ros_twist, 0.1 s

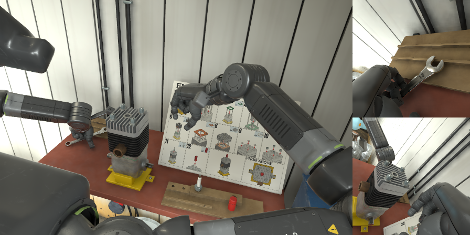R 455 -185 272, 13 23 -96, 48 84 26, 16, tips 15 25 124, 15 69 125, 7 43 74, -10 41 66, -21 40 59. L 590 211 -4, 7 -6 -100, -70 -71 0, 18, tips 17 -24 107, 17 -72 108, 6 -43 75, -10 -40 64, -22 -39 59. Base. Camera -108 -326 633, 82 23 -52, 30 -95 5

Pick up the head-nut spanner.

right_twist: {linear: {x: 0.000, y: 0.000, z: 0.000}, angular: {x: 0.00, y: 0.00, z: 0.00}}
right_gripper: {position: 0.016}
right_thumb: {thumb_x: 0.000, thumb_y: 0.000, thumb_z: 0.000}
right_index: {index_x: 0.000, index_y: 0.000, index_z: 0.000}
right_middle: {middle_x: 0.000, middle_y: 0.000, middle_z: 0.000}
right_ring: {ring_x: 0.000, ring_y: 0.000, ring_z: 0.000}
right_little: {little_x: 0.000, little_y: 0.000, little_z: 0.000}
left_twist: {linear: {x: 0.000, y: 0.000, z: 0.000}, angular: {x: 0.00, y: 0.00, z: 0.00}}
left_gripper: {position: 0.015}
left_thumb: {thumb_x: 0.001, thumb_y: -0.050, thumb_z: -0.003}
left_index: {index_x: 0.003, index_y: 0.045, index_z: 0.001}
left_middle: {middle_x: -0.003, middle_y: -0.004, middle_z: -0.016}
left_ring: {ring_x: 0.000, ring_y: 0.000, ring_z: 0.000}
left_little: {little_x: 0.000, little_y: 0.000, little_z: 0.000}
cmd_vel: {linear: {x: 0.000, y: 0.000}, angular: {z: 0.00}}
